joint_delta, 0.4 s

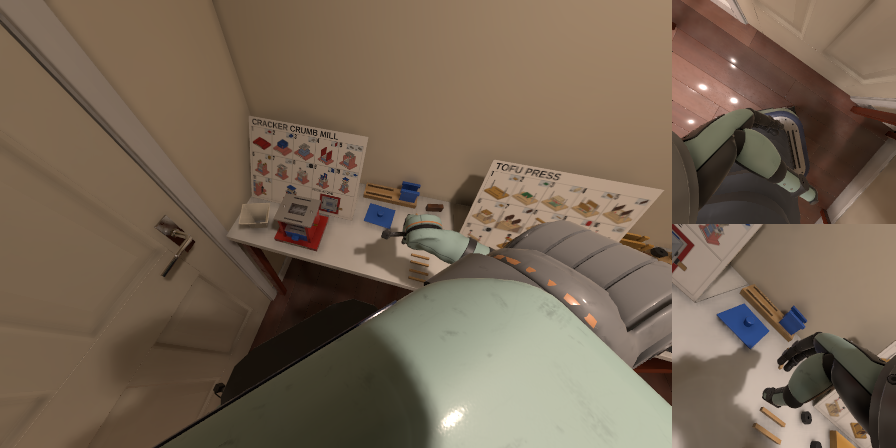R joints -24 44 -13 129 27 -97 108, 255 -391 957, 1 0 -100, 67 -74 1, 36, tips 13 15 104, 18 64 105, 4 64 105. L joints -7 9 -22 32 92 -17 68, 160 204 618, 53 -68 -51, 27 -43 86, 81, tips 13 10 103, 18 -89 104, 3 -90 105. Torso joints 443. Base. Head -29 57. Camera 51 -34 1562, 47 -26 -84, -48 -88 0

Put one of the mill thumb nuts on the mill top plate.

R362601567431452745472501t500500500i500501500m500500500 L500500499501499500502500t500500500 B500500500
